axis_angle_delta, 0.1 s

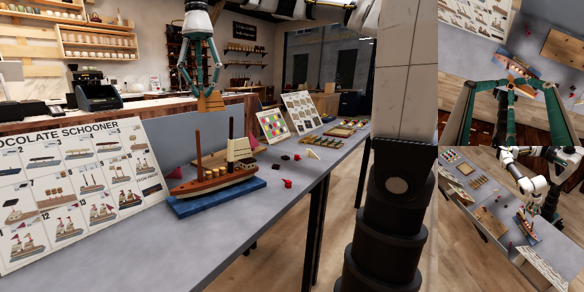R 464 102 343, 0 0 -100, -19 -98 0, 15, tips 0 -14 198, 12 7 199, -13 7 199. Base. Camera -14 535 386, 66 -69 -30, -73 -68 -3

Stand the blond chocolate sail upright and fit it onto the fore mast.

position: -0.2 2.0 -1.8; rotation: -0.04 -0.21 -0.98 2.0; gripper: 0.0; thumb: 0.0 0.7 -0.2; index: -1.3 -0.5 -0.4; middle: 1.3 -0.6 -0.5
base: 0.0 0.0 0.0
